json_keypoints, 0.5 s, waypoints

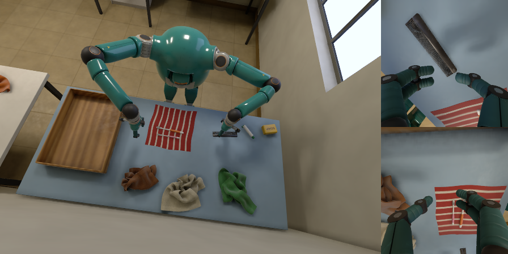R 529 -181 152, -1 0 -100, -100 -1 1, 45, tips 0 -32 145, 12 30 146, -12 30 146. L 423 325 70, 0 -1 -100, 87 -49 1, 36, tips 0 27 129, 12 -26 131, -12 -26 130. Base. Camera 864 63 1117, -38 5 -92, -12 99 10
{"right": {"points": [529.4, -180.9, 271.7, 561.0, -180.6, 151.5, 496.2, -181.0, 151.9], "thumb": [0.0, -31.7, 145.3], "index": [11.5, 30.2, 146.4], "middle": [-11.5, 30.2, 146.4]}, "left": {"points": [422.1, 326.1, 190.5, 447.1, 311.0, 70.7, 398.1, 338.5, 70.2], "thumb": [0.0, 27.5, 129.3], "index": [11.5, -25.7, 130.9], "middle": [-11.5, -25.9, 130.5]}, "base": [0.0, 0.0, 0.000]}

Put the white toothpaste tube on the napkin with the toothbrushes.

{"right": {"points": [529.4, -180.8, 271.7, 561.0, -180.6, 151.5, 496.4, -181.0, 151.9], "thumb": [0.0, -31.7, 145.4], "index": [11.5, 30.6, 146.4], "middle": [-11.5, 30.6, 146.4]}, "left": {"points": [378.3, 504.3, 179.9, 397.0, 481.9, 60.2, 360.7, 523.9, 59.6], "thumb": [0.0, 27.4, 129.4], "index": [11.5, -25.8, 130.8], "middle": [-11.5, -26.0, 130.4]}}
